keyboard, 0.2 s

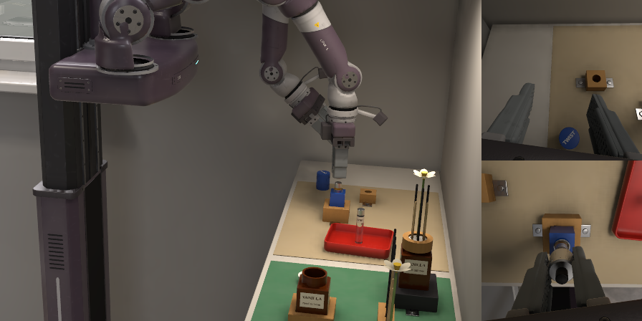R 242 625 1755, 1 100 0, 2 0 -100, 26. L 254 592 1956, 73 67 -11, -29 16 -94, 60. Base. Camera 1596, 1 33 95, 100 -2 0

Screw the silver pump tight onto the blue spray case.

R> f9 x26
